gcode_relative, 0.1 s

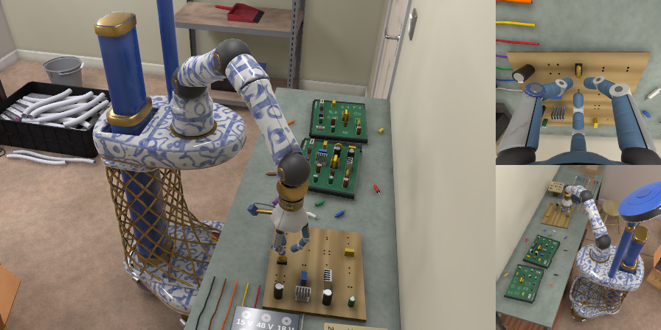R 446 -418 77, -1 0 -100, 43 90 -1, 20, tips 0 -18 146, 16 9 146, -16 9 146. Base. Camera 517 -1204 940, -17 78 -61, 98 22 0

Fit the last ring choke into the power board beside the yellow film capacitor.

G91 G1 X-0.2 Y0.8 Z-4.3 A0.0 B0.0 C0.0 S20.7
